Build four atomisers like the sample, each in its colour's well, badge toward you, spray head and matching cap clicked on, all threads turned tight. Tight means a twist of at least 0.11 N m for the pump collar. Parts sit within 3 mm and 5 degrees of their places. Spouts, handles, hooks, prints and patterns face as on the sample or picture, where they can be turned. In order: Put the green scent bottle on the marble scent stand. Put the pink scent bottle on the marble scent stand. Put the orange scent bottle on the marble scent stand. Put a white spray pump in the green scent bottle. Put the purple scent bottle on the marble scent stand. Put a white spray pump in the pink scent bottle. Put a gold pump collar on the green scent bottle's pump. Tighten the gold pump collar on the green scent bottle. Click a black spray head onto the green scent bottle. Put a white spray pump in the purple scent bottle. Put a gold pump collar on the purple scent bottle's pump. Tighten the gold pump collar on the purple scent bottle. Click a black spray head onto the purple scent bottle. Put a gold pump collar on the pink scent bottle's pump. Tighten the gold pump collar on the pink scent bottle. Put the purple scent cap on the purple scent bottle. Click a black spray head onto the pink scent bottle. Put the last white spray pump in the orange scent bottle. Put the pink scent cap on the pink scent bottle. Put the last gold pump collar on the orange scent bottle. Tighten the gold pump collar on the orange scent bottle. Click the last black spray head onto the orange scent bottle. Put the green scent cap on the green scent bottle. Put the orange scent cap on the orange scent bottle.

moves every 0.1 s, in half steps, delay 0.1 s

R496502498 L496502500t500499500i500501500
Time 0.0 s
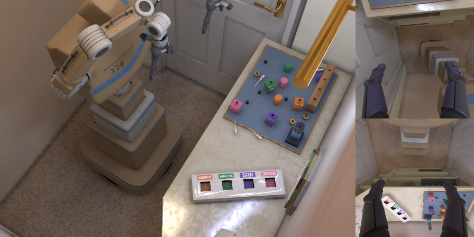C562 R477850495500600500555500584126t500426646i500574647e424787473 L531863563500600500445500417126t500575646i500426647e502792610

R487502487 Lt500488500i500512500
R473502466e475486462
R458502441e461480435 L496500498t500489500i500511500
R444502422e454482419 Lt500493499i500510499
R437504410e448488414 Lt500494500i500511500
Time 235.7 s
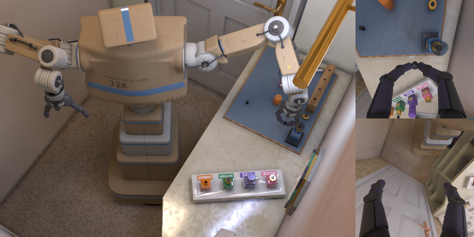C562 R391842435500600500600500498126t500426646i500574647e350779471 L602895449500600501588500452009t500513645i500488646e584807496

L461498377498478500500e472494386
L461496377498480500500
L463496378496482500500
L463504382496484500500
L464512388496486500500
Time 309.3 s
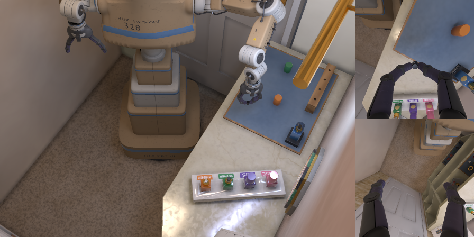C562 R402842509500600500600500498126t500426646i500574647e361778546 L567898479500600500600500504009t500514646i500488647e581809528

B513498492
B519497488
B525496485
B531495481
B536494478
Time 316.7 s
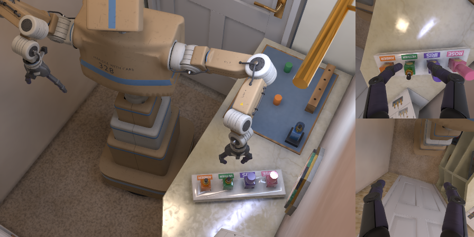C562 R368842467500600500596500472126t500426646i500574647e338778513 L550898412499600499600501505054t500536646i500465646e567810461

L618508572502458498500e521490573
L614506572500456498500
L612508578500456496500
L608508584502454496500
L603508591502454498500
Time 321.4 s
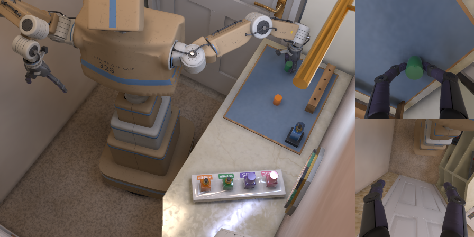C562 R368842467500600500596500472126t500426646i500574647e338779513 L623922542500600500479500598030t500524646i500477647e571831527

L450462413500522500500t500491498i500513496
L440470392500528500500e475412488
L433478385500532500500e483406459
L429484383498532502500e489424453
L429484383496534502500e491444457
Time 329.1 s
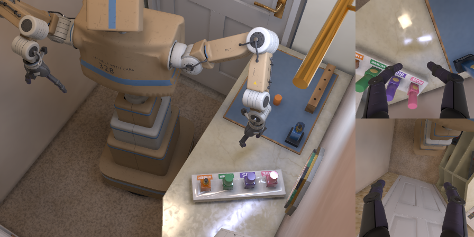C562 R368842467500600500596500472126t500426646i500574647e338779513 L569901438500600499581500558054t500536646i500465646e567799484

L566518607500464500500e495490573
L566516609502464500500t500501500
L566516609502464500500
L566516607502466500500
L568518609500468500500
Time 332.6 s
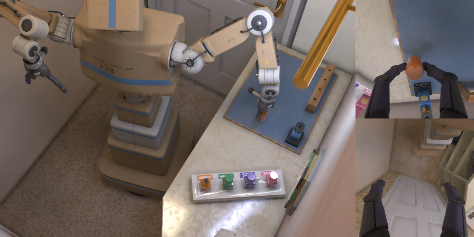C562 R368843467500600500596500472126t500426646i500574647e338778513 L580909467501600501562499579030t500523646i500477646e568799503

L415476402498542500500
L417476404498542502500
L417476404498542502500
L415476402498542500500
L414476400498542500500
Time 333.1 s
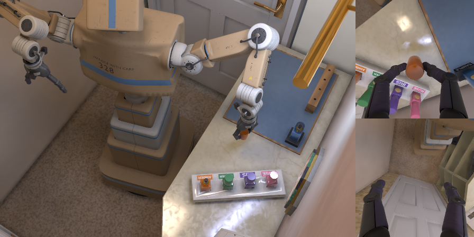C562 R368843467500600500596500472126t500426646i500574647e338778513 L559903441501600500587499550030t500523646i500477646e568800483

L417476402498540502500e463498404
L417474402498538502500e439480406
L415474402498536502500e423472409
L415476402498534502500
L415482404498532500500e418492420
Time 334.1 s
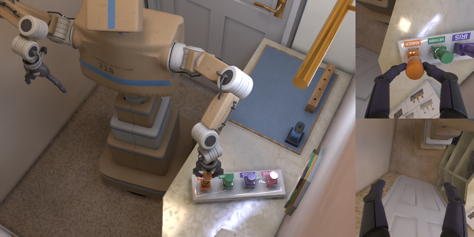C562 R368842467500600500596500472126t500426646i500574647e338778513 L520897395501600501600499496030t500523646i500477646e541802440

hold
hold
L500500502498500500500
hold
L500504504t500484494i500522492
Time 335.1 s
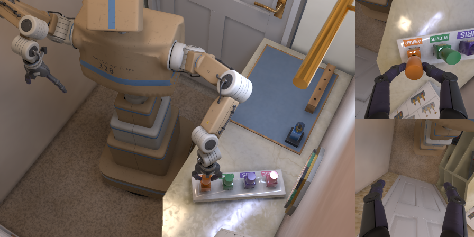C562 R368843467500600500596500472126t500426646i500574647e338778513 L520902394500600500600500496028t500521645i500477646e541804438

L500522502
L500520504
L500518504
L500516502
L500516502
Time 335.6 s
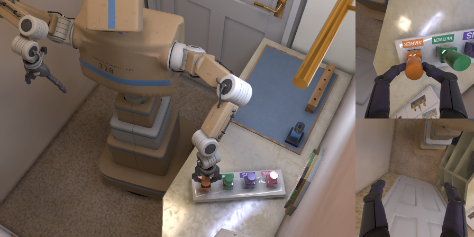C562 R368842467500600500596500472126t500426646i500574647e338778513 L520908394500600500600500496028t500521645i500477646e541807436

L500518502
L500518502
L500522502
L500524502
hold
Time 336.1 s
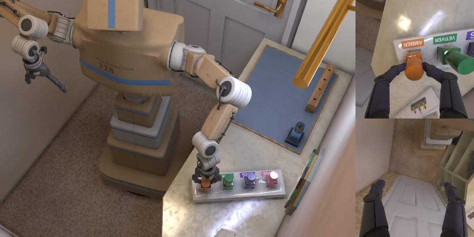C562 R368842467500600500596500472126t500426646i500574647e338778513 L520910394500600499600500496027t500521645i500478645e541809435

L502514502
L502506502
L502498504
L502490504
L500488504
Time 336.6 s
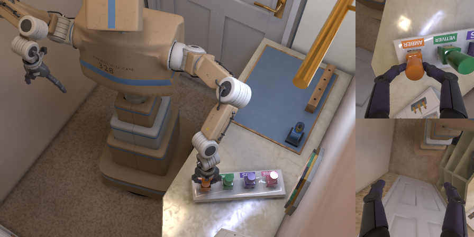C562 R368843467500600500596500472126t500426646i500574647e338779513 L520910394500600500600500496027t500522645i500478645e541809436

L500490504
hold
L500498502
hold
L498504502
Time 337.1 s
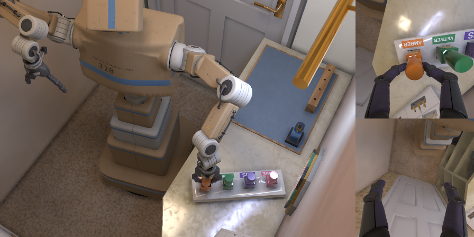C562 R368842467500600500596500472126t500426646i500574647e338778513 L520908394500600500600500496028t500522645i500478645e541808436

L498512502
L500512502
hold
hold
hold
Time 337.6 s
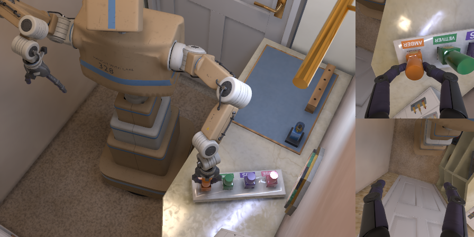C562 R368842467500600500596500472126t500426646i500574647e338778513 L520910394500600500600500496028t500522645i500478645e541809436

hold
hold
L500502504
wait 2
Lt500481493i500528489
L500496504t500493498i500510497
L500478504t500501500i500499500
L498458504t500503500i500497500
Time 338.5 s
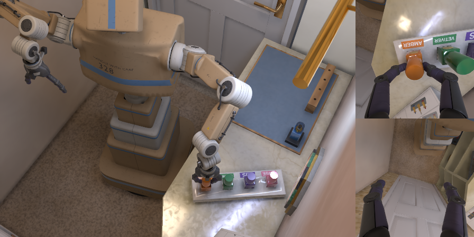C562 R368843467500600500596500472126t500426646i500574647e338778513 L520909394500600500600500496029t500523646i500477646e541808436

L497436512t500505500i500496500
L498420524t500518500i500483500e510462533
L496416550t500521500i500478500e527466546
L491420575i500482500e534466556
L490434585i500491500e532468556
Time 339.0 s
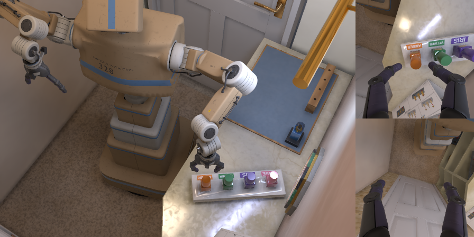C562 R368843467500600500596500472126t500426646i500574647e338779513 L519890401500600499600500496065t500542646i500460646e545800444

L490450581t500502500
L494482559
L496510534
L497514516e496496502
L499506508
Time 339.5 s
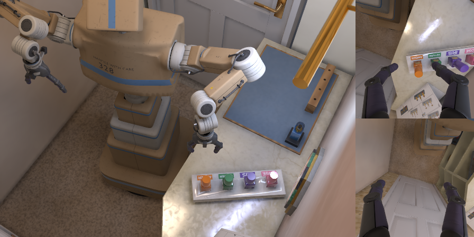C562 R368843467500600500596500472126t500426646i500574647e338778513 L517883416500600499600500496075t500546646i500455646e553796455

hold
hold
L500502502
hold
hold
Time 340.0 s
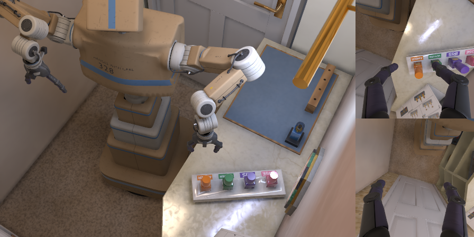C562 R368842467500600500596500472126t500426646i500574647e338779513 L517883417500600500600500496075t500546646i500455646e552796456

hold
hold
hold
hold
hold
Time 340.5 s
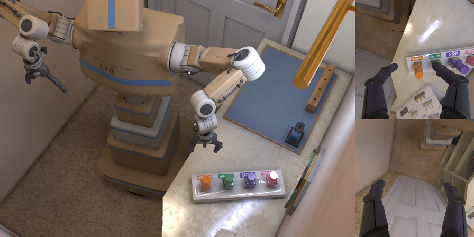C562 R368843467500600500596500472126t500426646i500574647e338779513 L517883417500600500600500496075t500546646i500455646e552796455

done
